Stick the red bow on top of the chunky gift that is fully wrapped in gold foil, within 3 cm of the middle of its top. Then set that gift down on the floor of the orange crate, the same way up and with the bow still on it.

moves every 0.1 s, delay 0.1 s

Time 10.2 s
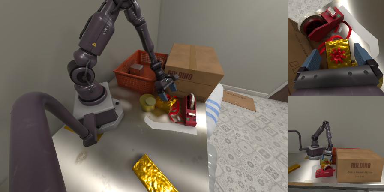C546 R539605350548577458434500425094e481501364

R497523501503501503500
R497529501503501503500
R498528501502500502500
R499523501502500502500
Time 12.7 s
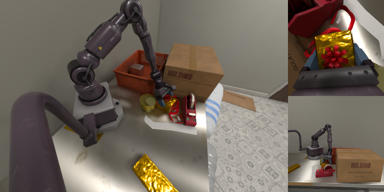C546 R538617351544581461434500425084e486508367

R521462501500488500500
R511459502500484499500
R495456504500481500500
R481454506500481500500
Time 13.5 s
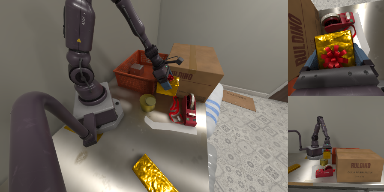C546 R533583354556581485474500403084e461484346

R463467530500475500500
R466476541500472500500
R470485549500470500500
R475495555500469500500
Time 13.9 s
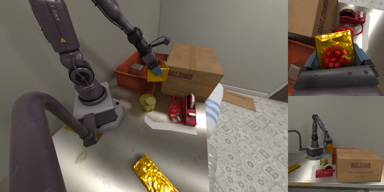C546 R516568369558581510517500401084e439479334

R480502558500469500500
R484509560500470501500
R486514560500472501500
R489518559500476500500
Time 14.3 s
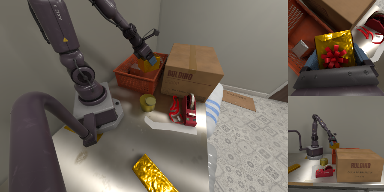C546 R507569394547581534558500419084e445480341

R492520556501481500500
R494519548501486500500
R497516535500491500500
R498509520
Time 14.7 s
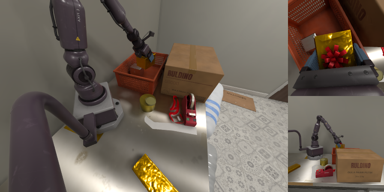C546 R504577416538581545577499437084e455484354

R499503507501499501500
hold
hold
R503516503
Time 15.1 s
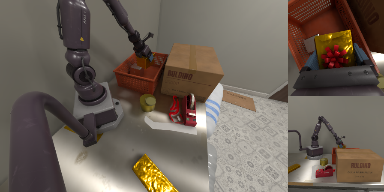C546 R504578419536581546579500438084e456484354

R506533507
R506546509
R506553509e510531550
R506555507
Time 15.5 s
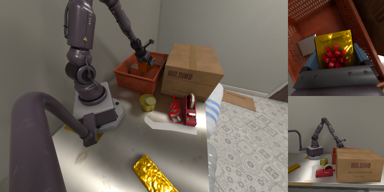C546 R506591421536581546579500438084e458490367

R505552505
R503543503
R501532502
R500522501
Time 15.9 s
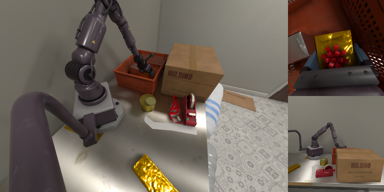C546 R508615424536581546579500438084e463508387

R500514500
R500507499
R500502500
hold
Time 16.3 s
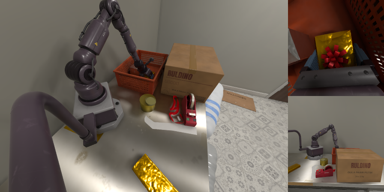C546 R508620424536581546579500438084e463512390

hold
R500502500499500500510
hold
hold
hold
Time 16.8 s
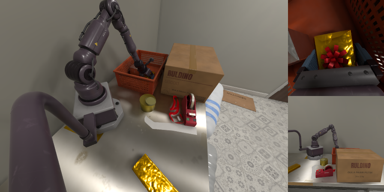C546 R508620424536581546579500438094e463512390

R499492499
R499479498
R497465497
R494455493
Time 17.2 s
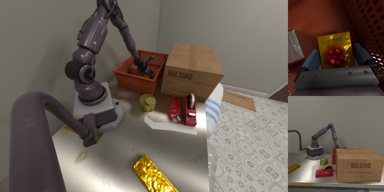C546 R508614424536581546579500438094e462508387

R492450490
R490450487
R490456486
R490466487
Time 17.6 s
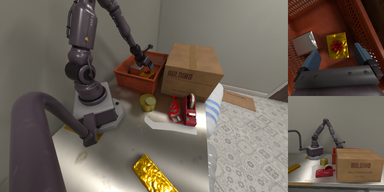C546 R504593419536581546579500438094e456492371

R493479491
R497491496
hold
hold
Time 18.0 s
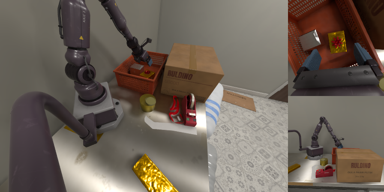C546 R501585416536581546579500438094e453486360

hold
hold
hold
hold
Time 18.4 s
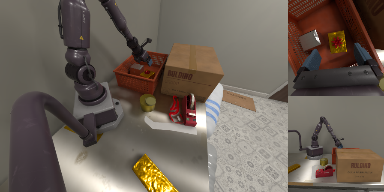C546 R501585416536581546579500438094e453486360

hold
hold
hold
hold
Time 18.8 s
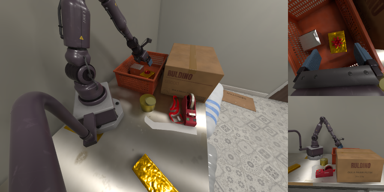C546 R501585416536581546579500438094e453486360

done
